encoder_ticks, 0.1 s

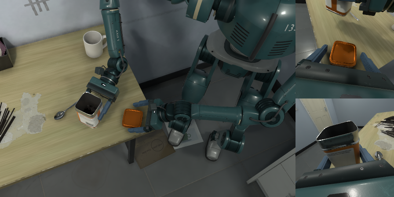R joints 39 87 -92 109 -59 -47 -36, 447 -458 103, 97 -8 -24, -9 -100 0, 73. L joints 39 -14 -81 62 -140 29 -4, 366 -318 21, 19 -81 -56, -97 -22 0, 104. Torso joints 385. Camera 847 -150 1054, -49 -12 -86, -36 93 7
2492,3033,1002,3291,1376,1511,1638,73,2490,1887,1129,2758,451,2374,1998,104,385

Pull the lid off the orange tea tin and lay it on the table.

2492,3034,1002,3292,1376,1510,1637,64,2490,1891,1132,2769,446,2380,2003,104,385
